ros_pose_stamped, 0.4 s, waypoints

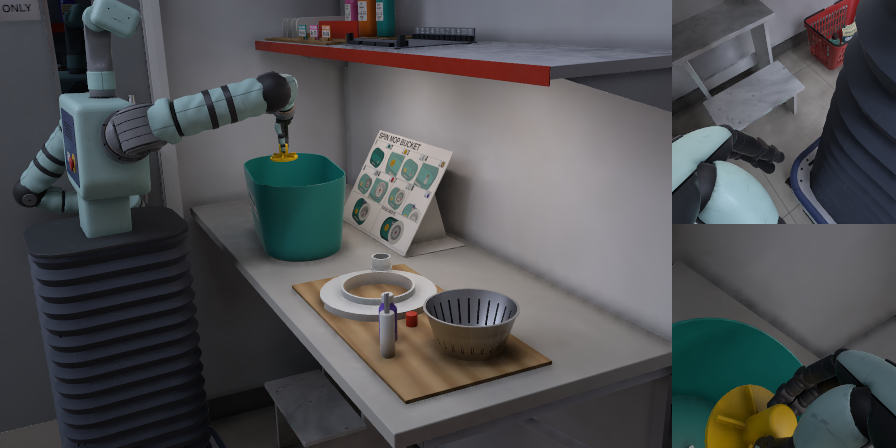R 500 45 1115, 0 -1 -100, 44 90 -1, 18, tips 12 24 104, 19 55 105, 5 55 105. L 88 243 770, -54 -35 -77, -84 22 49, 81, tips 13 10 103, 18 -89 104, 3 -90 105. Base. Camera -275 -1831 1501, 43 86 -29, 89 -46 -5
right_pose: {position: {x: 0.4999, y: 0.0445, z: 1.1148}, orientation: {x: -0.225, y: -0.974, z: 0.003, w: 0.001}}
right_gripper: {position: 0.0183}
right_thumb: {thumb_x: 0.0123, thumb_y: 0.0243, thumb_z: 0.1043}
right_index: {index_x: 0.0192, index_y: 0.0555, index_z: 0.1049}
right_middle: {middle_x: 0.0047, middle_y: 0.0548, middle_z: 0.1050}
left_pose: {position: {x: 0.0875, y: 0.2434, z: 0.7698}, orientation: {x: 0.623, y: -0.704, z: -0.049, w: 0.337}}
left_gripper: {position: 0.0806}
left_thumb: {thumb_x: 0.0128, thumb_y: 0.0103, thumb_z: 0.1033}
left_index: {index_x: 0.0178, index_y: -0.0890, index_z: 0.1043}
left_middle: {middle_x: 0.0034, middle_y: -0.0895, middle_z: 0.1052}
base: {forward: 0.0000, left: 0.0000, turn_left: 0.000}

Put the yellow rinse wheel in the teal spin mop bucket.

right_pose: {position: {x: 0.5175, y: 0.0737, z: 1.0366}, orientation: {x: -0.140, y: -0.990, z: -0.001, w: -0.001}}
right_gripper: {position: 0.0036}
right_thumb: {thumb_x: 0.0132, thumb_y: 0.0402, thumb_z: 0.0994}
right_index: {index_x: 0.0186, index_y: 0.0471, index_z: 0.1027}
right_middle: {middle_x: 0.0047, middle_y: 0.0478, middle_z: 0.1023}
left_pose: {position: {x: 0.0876, y: 0.2440, z: 0.7697}, orientation: {x: 0.623, y: -0.704, z: -0.049, w: 0.337}}
